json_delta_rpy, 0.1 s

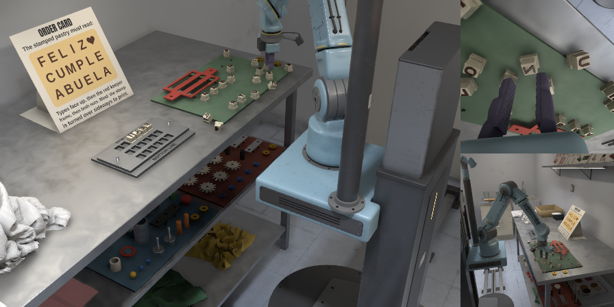R 415 -277 911, -1 0 -100, -72 69 1, 27. Base. Camera -457 1304 1739, 46 -70 -55, -84 -54 -1

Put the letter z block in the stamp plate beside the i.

{"arm": {"position": {"x": -1.0, "y": 0.4, "z": -3.0}, "rotation": {"roll": -0.2, "pitch": 0.0, "yaw": 0.0}}}
